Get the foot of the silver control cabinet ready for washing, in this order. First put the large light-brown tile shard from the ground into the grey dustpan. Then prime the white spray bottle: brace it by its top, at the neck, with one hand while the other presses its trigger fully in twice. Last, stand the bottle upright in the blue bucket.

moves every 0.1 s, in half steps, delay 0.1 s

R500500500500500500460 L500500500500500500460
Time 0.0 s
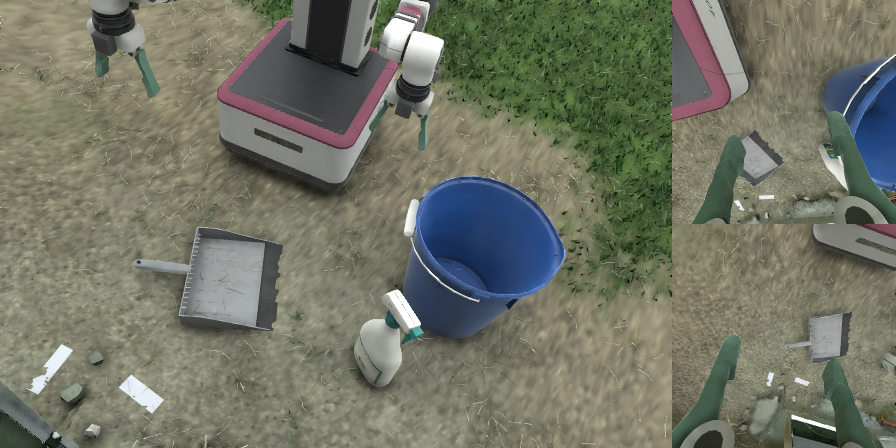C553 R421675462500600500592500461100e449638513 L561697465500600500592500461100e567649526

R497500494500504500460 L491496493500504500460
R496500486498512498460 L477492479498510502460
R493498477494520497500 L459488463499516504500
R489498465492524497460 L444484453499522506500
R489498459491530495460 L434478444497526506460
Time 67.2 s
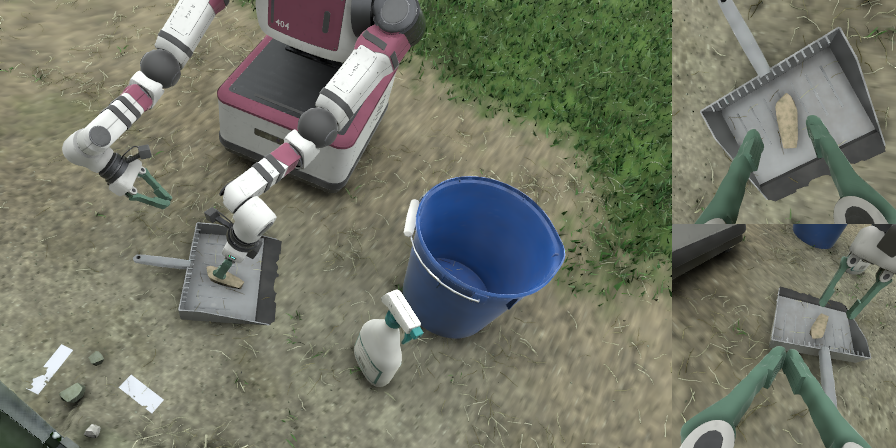C553 R434750449574567491491496400000e426698504 L470762418468594508527501596055e516695465

R500458500e500460500 L500458500e502462500
R500458500e500460500 L500456500e502462500
R500462502e500458498 L500460500e500460500
R500462500e500458498 L500462500e500458498
R502462500e500458498 L500462500e500458498
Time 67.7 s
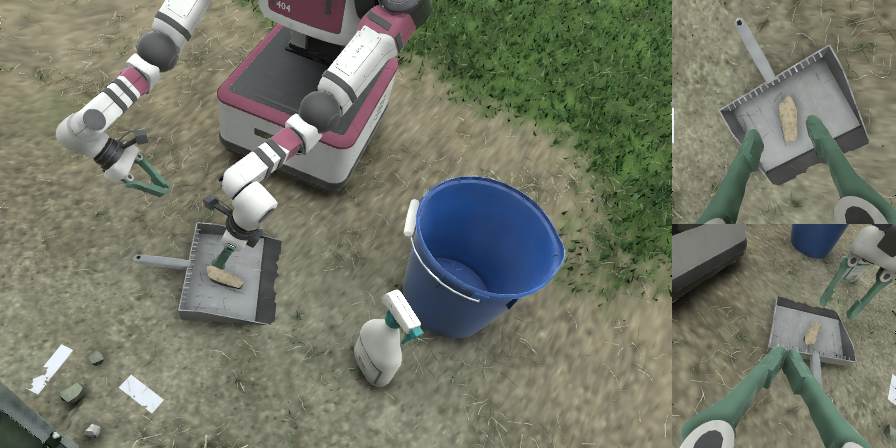C553 R433738449574567491491496400000e426684504 L470750418468594508527501596055e516681465

R502468500e501454494 L500468500e498452496
R500482500e501462492 L500482500e497462494
hold
hold
R500498500
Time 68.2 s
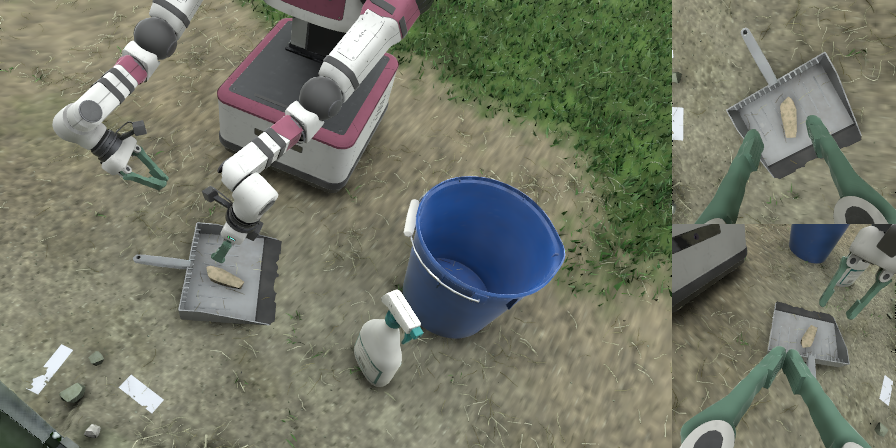C553 R434734449574567491491496400000e426677503 L470746418468594508527501596055e516674464

hold
hold
L515494492498504496511
L534488484493510491500
L549484476488514487500
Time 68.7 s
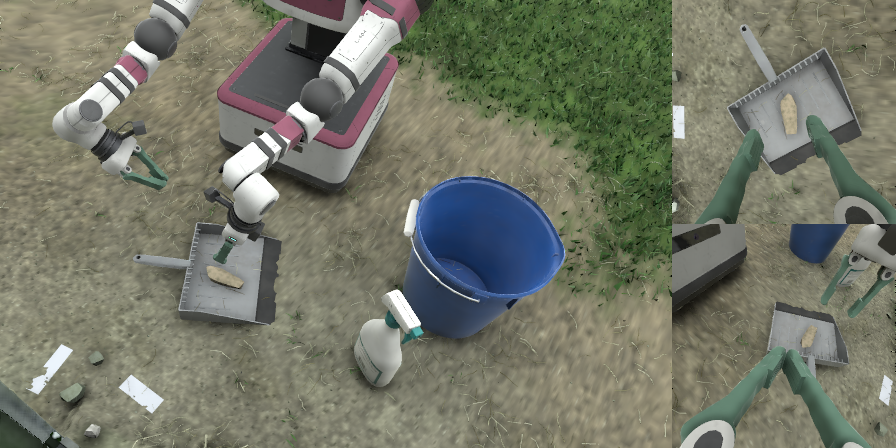C553 R434734449574567491491496401000e426678503 L473744416471596506531503595055e517675464

L561482470486518484500
L570478467485520480500
L576474464483522478500
L578474466483522478500
L578472466483522478500
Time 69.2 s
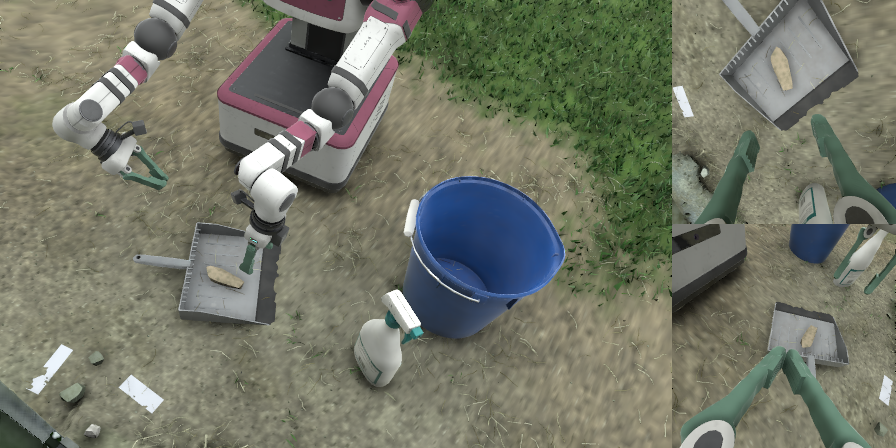C553 R434734449574567491491496401000e426678503 L493738406489599495550510586066e524681465

L577472468481522478500
L577470470481522478500
L579470470481520478500
L579470470481520478500
L581468471483522476500
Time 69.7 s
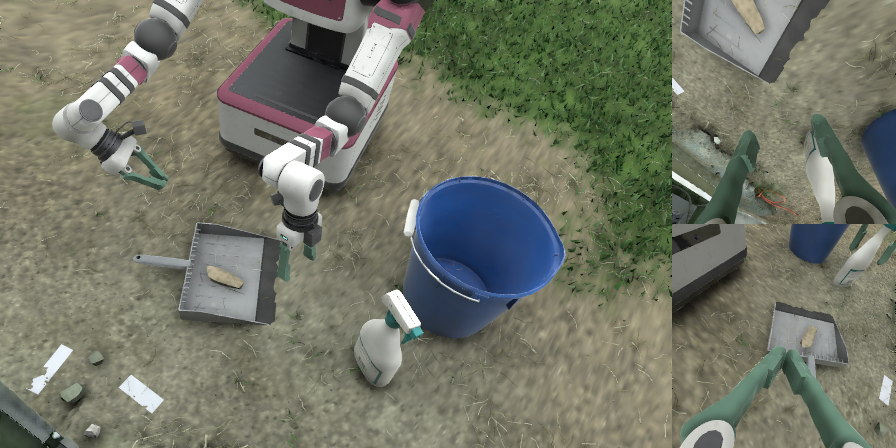C553 R434734449574567491491496401000e426678503 L515730397506597477568513572066e532687466

L579466472483522476500
L577466474481520478500
L577466474481520478500
L577466474481520478500
L576466476481520478500
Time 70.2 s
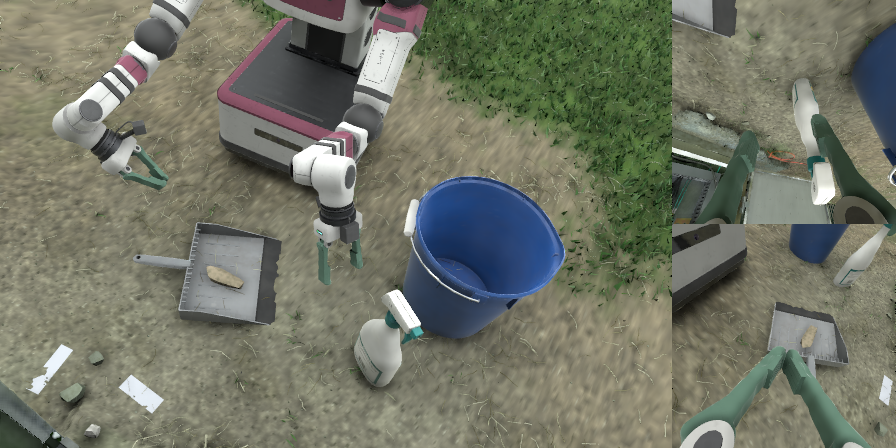C553 R434734449574567491491496401000e426678503 L536720390519589458584508554066e543692468

L570466479483520480500
L562470480486516482500
L548478484488512485500
L533484490491508489500
L516490496495504495500
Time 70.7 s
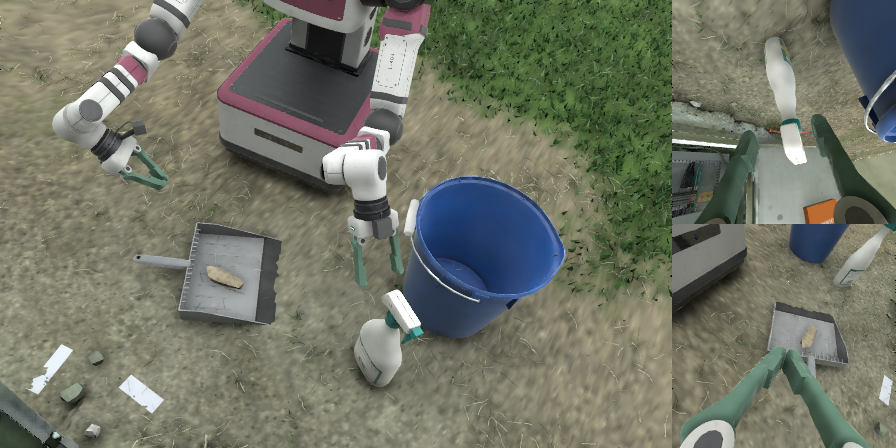C553 R434734449574567491491496401000e426678503 L551713385524579444591501541066e552694469

L504498499
hold
hold
L506510485
L514522468
L521532457500498500500
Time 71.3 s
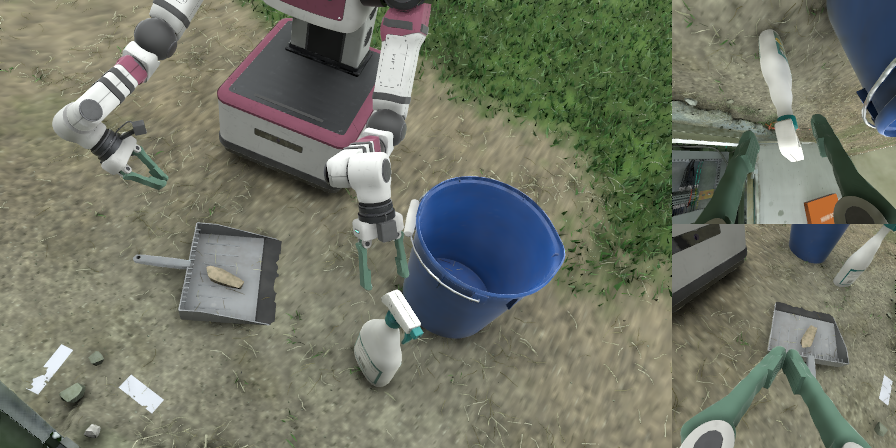C553 R434734449574567491491496401000e426678503 L554715381525578443591500541066e555693467

L522536449
L524536449
L522534453
L517526461498498500500
L511520472
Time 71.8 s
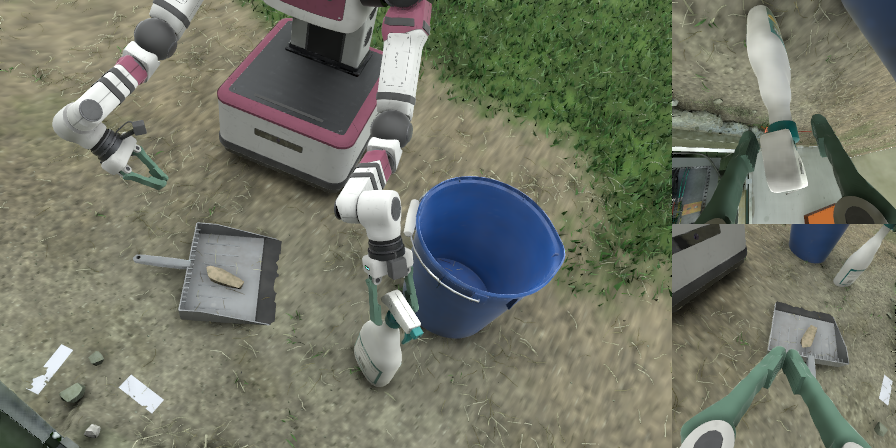C553 R434734449574567491491496401000e426678503 L559725368526578444591500542066e555686459

L506510485
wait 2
L500500500500500500460
L500500500500500500460
L500500500500500500460
hold
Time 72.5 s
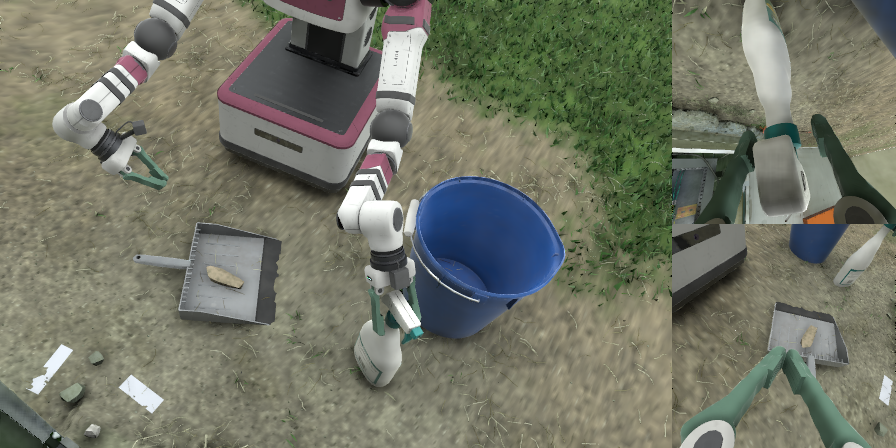C553 R434734449574567491491496401000e426678503 L560726366526578443591500542066e554684458

hold
L498498500500500500460
L498498500500500500460
L500500500500500500460
L500500500500500500464
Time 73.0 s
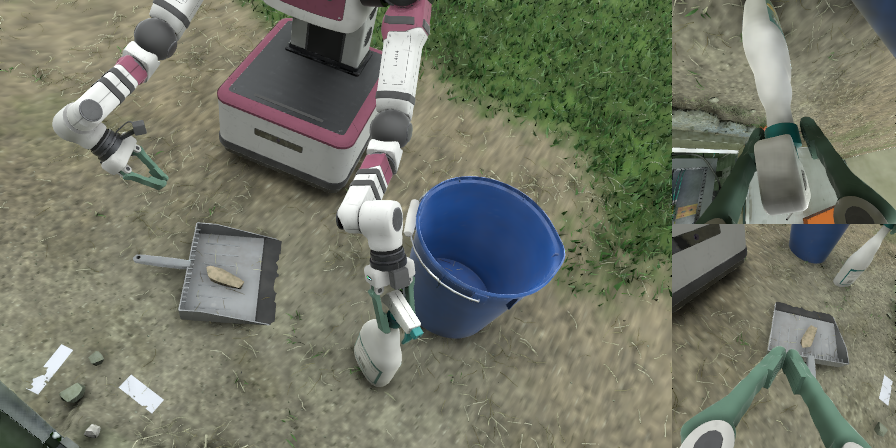C553 R434733449574567491491496401000e426678503 L560726366526578443591500542036e554684458

hold
L500498500
L500486500
L502472500
L502458498
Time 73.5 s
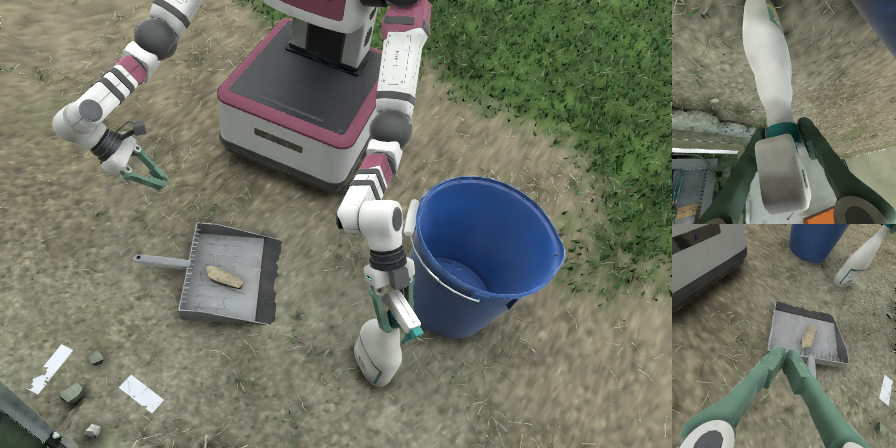C553 R434734449574567491491496400000e426678503 L560725367526579444591500542035e555684457

L498460498
L498472500
hold
hold
hold
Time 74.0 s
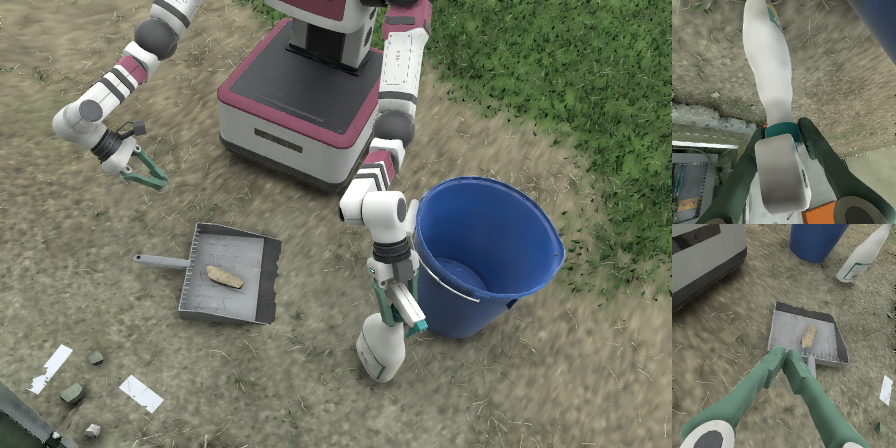C553 R434734449574567491491496400000e426678503 L560719366526578444591500542035e555684457

L489492505500508500500
L477490511500516500500
L466490516500522500500
L458488521500528500500
L453486526498532500500
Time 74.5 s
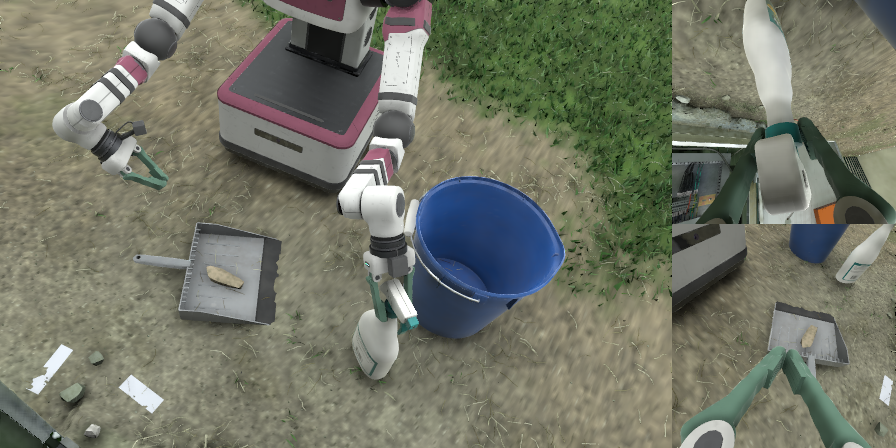C553 R434734449574567491491496400000e426678503 L555718369518579441596500529035e556688461

L453486528498534500500
L453488530500536500500
L454486534500536500500
L454486538498536500500
L455486540498536500500
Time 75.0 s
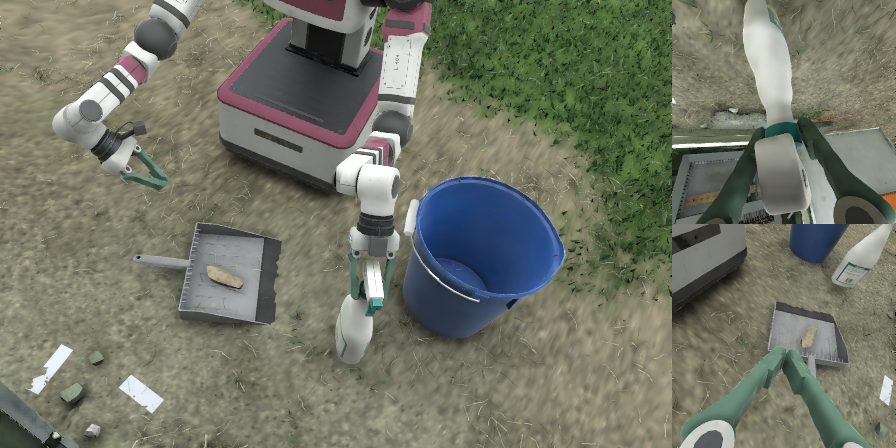C553 R434734449574567491491496400000e426678503 L543716377500579438600500500035e557693467

L455488542500536500500
L455488544500536502500
L457488546498536502500
L458490550498536500500
L460490551500536500500
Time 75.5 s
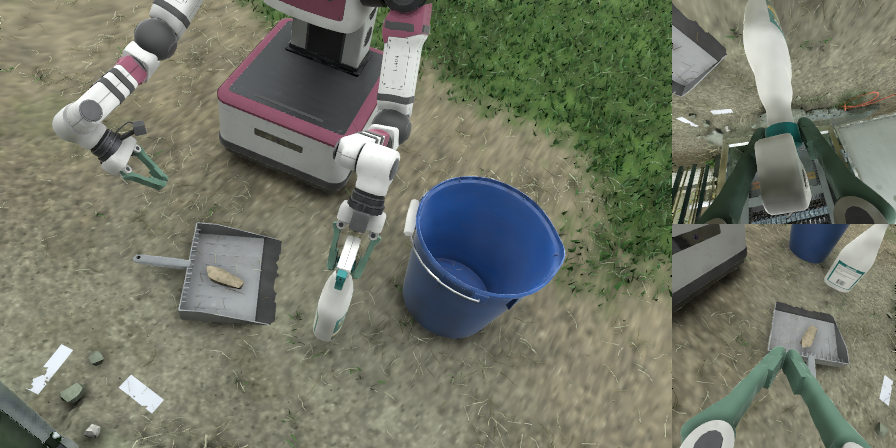C553 R434734449574567491491496400000e426678503 L531714389478578442594501466035e558697474

L462490553500536502500
L465492557500536500500
R502498500500500498500 L467494559500536500500
R518498502501498494500 L469496560500536502500
R537498505502496488500 L474496564498536502500
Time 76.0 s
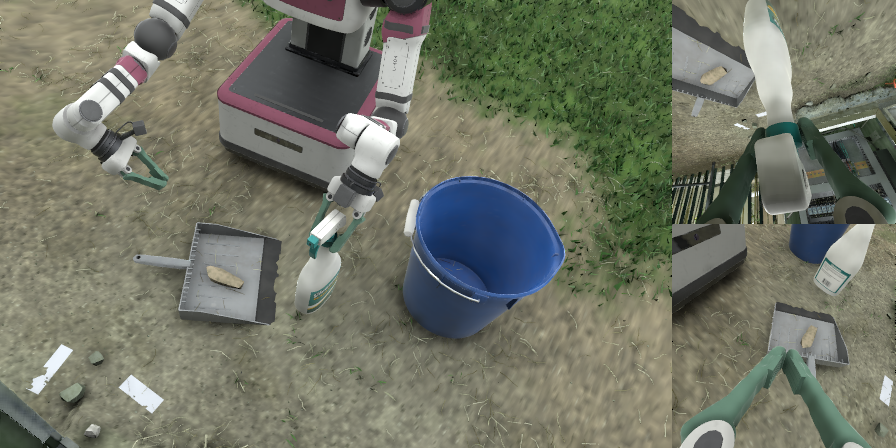C553 R434733449575566491491497400000e426678503 L520713405459578454575500434035e559701482

R560498508502492482500 L478498567498536502500
R576496510501490476500 L483502569500536502500
R588496513502490471500 L489504570500536500500
R593494514504490469500 L493504571500536500500
R595492516502490469500 L495506573500536500500
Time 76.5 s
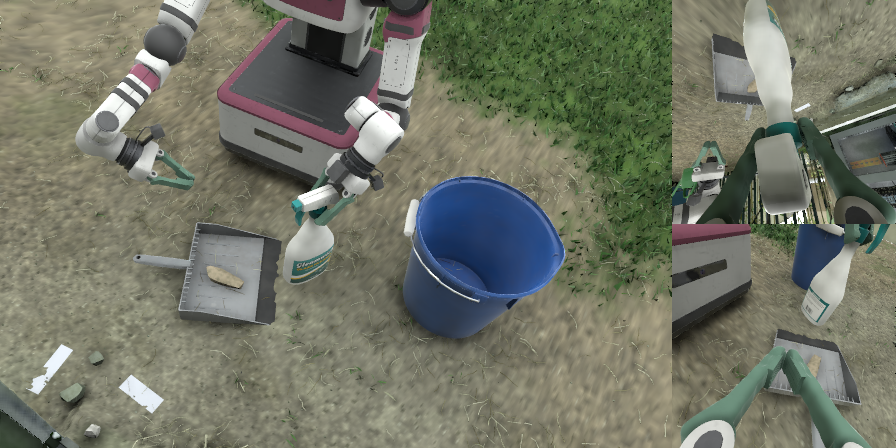C553 R451733451586551498498499400000e432681502 L516713422446578468552500414035e561704490

R595492516502490469500 L499508575500536500500
R593490518502490471500 L504510576502536500500
R593488520502492471500 L508512578502536500500
R594488522502492471500 L510512579500536500500
R590486523503492473500 L512512579500536500500
